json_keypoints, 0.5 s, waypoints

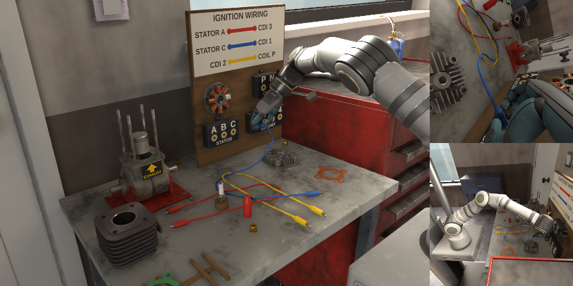R 612 -18 86, 40 -6 -91, 0 100 -7, 9, tips 15 24 90, 15 55 92, 5 37 60. Base. Camera -74 629 440, 75 -53 -39, -59 -81 -5
{"arm": {"points": [563.3, -10.1, 195.8, 611.8, -32.4, 87.3, 611.7, -3.2, 85.2], "thumb": [14.9, 24.1, 90.3], "index": [14.8, 55.3, 92.0], "middle": [5.5, 36.8, 60.4]}, "base": [0.0, 0.0, 0.000]}

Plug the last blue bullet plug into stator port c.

{"arm": {"points": [511.6, 5.9, 234.1, 564.4, -23.7, 129.4, 569.2, 5.6, 127.8], "thumb": [15.0, 23.8, 90.4], "index": [14.9, 55.4, 92.0], "middle": [5.5, 36.4, 62.3]}}
